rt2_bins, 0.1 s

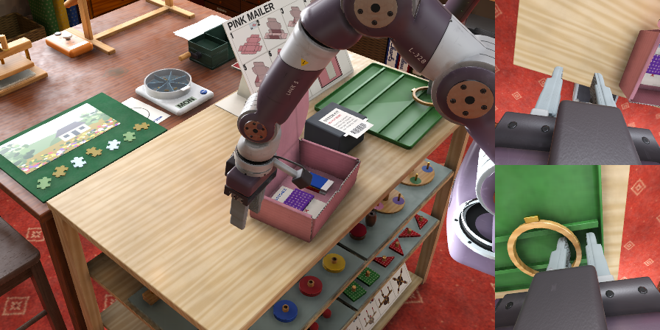R 347 -601 819, 0 -1 -100, -12 -99 1, 25. L 465 257 965, 14 0 -99, -3 -100 0, 40. Base. Camera 64 900 1689, 41 -66 -63, -85 -52 0

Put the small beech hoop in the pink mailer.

0 128 128 128 128 128 128 236 128 128 128 128 128 128 146 128 128 128
